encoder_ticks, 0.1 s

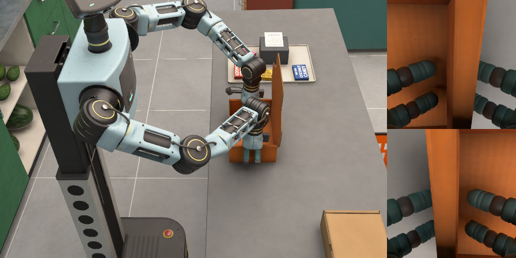R joints 56 2 -71 60 54 -91 -36, 488 1 872, -7 -6 -100, 1 100 -6, 26, tips 19 -21 109, 19 21 109, -19 21 109, -19 -21 109. L joints 78 42 -106 84 84 -70 -47, 491 242 871, -7 5 -100, 1 100 5, 26, tips 19 21 109, 19 -21 109, -19 -21 109, -19 21 109. Torso joints 785. Base. Camera 405 -1112 2070, -7 73 -68, 100 4 -5
2688,2070,1238,2731,2662,1008,1643,26,19,-21,109,19,21,109,-19,21,109,-19,-21,109,2941,2528,841,2999,3003,1247,1518,26,19,21,109,19,-21,109,-19,-21,109,-19,21,109,785,0,0,2048

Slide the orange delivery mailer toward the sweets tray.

2729,2092,1246,2799,2701,948,1674,26,19,-21,109,19,21,109,-19,21,109,-19,-22,109,2990,2561,861,3056,3023,1190,1528,27,19,21,109,19,-22,109,-19,-21,109,-19,22,109,785,0,0,2048
